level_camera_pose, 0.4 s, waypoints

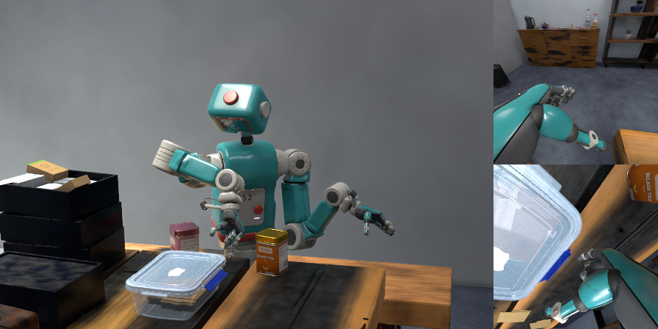R -72 574 1698, -39 44 -81, 52 83 20, 48, tips 11 -8 80, 10 70 80, 4 29 49, -7 27 43, -14 25 39. L 352 629 1960, 19 63 -75, -97 -1 -25, 63, tips 10 8 81, 14 -69 82, 3 -70 83, -8 -70 80, -19 -69 68. Camera 706, 0 22 98, 100 2 0
R482643675461544419552583520048t500500500i500500500m500500500r500500500l500500500 L588657740519563425403499475063t500500500i500500500m500500500r500500500l500500500

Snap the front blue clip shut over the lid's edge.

R482653674461544419552583521048t501500500l500500499
